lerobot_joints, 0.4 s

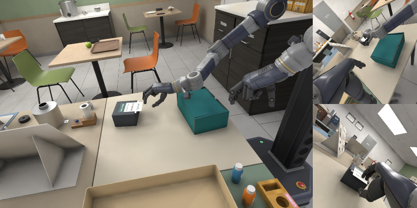R joints 7 52 -72 54 -28 -55 91, 732 -73 872, 60 -13 -79, 77 -17 61, 30, tips 15 24 124, 24 69 125, 6 70 125, -10 40 66, -22 39 59. L joints 71 61 -66 121 68 -87 7, 422 222 1001, 0 0 -100, -87 50 0, 96, tips 15 10 123, 24 -102 126, 7 -105 125, -10 -40 66, -21 -39 60. Torso joints 571. Base. Camera 779 657 1363, -9 -82 -57, -98 18 -11
{"right_j1.pos": 7.3, "right_j2.pos": 52.3, "right_j3.pos": -71.5, "right_j4.pos": 53.8, "right_j5.pos": -28.5, "right_j6.pos": -54.8, "right_j7.pos": 90.6, "right_grip.pos": 32, "right_thumb_x.pos": 14.9, "right_thumb_y.pos": 24.3, "right_thumb_z.pos": 124.5, "right_index_x.pos": 23.6, "right_index_y.pos": 69.4, "right_index_z.pos": 125.3, "right_middle_x.pos": 6.4, "right_middle_y.pos": 69.9, "right_middle_z.pos": 125.4, "right_ring_x.pos": -9.5, "right_ring_y.pos": 40.1, "right_ring_z.pos": 65.9, "right_little_x.pos": -21.6, "right_little_y.pos": 39.4, "right_little_z.pos": 59.2, "left_j1.pos": 70.8, "left_j2.pos": 60.7, "left_j3.pos": -65.8, "left_j4.pos": 120.9, "left_j5.pos": 68.3, "left_j6.pos": -87.0, "left_j7.pos": 7.0, "left_grip.pos": 100, "left_thumb_x.pos": 15.3, "left_thumb_y.pos": 10.1, "left_thumb_z.pos": 123.4, "left_index_x.pos": 23.9, "left_index_y.pos": -102.1, "left_index_z.pos": 125.5, "left_middle_x.pos": 6.7, "left_middle_y.pos": -104.5, "left_middle_z.pos": 125.2, "left_ring_x.pos": -9.7, "left_ring_y.pos": -40.4, "left_ring_z.pos": 65.6, "left_little_x.pos": -21.4, "left_little_y.pos": -39.3, "left_little_z.pos": 59.8, "t1.pos": 570.5, "forward.pos": 0.0, "left.pos": 0.0, "turn_left.pos": 0.0}

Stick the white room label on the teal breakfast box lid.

{"right_j1.pos": 4.7, "right_j2.pos": 54.0, "right_j3.pos": -70.5, "right_j4.pos": 46.9, "right_j5.pos": -28.9, "right_j6.pos": -50.8, "right_j7.pos": 93.0, "right_grip.pos": 31, "right_thumb_x.pos": 15.2, "right_thumb_y.pos": 24.7, "right_thumb_z.pos": 123.9, "right_index_x.pos": 24.1, "right_index_y.pos": 69.1, "right_index_z.pos": 125.8, "right_middle_x.pos": 6.5, "right_middle_y.pos": 69.9, "right_middle_z.pos": 125.4, "right_ring_x.pos": -9.5, "right_ring_y.pos": 40.1, "right_ring_z.pos": 65.9, "right_little_x.pos": -21.5, "right_little_y.pos": 39.4, "right_little_z.pos": 59.1, "left_j1.pos": 70.8, "left_j2.pos": 60.7, "left_j3.pos": -65.8, "left_j4.pos": 120.8, "left_j5.pos": 68.3, "left_j6.pos": -87.0, "left_j7.pos": 7.0, "left_grip.pos": 100, "left_thumb_x.pos": 15.2, "left_thumb_y.pos": 9.7, "left_thumb_z.pos": 124.0, "left_index_x.pos": 24.0, "left_index_y.pos": -103.8, "left_index_z.pos": 124.9, "left_middle_x.pos": 6.7, "left_middle_y.pos": -104.6, "left_middle_z.pos": 125.1, "left_ring_x.pos": -9.8, "left_ring_y.pos": -40.4, "left_ring_z.pos": 65.8, "left_little_x.pos": -21.0, "left_little_y.pos": -39.3, "left_little_z.pos": 59.3, "t1.pos": 570.5, "forward.pos": 0.0, "left.pos": 0.0, "turn_left.pos": 0.0}
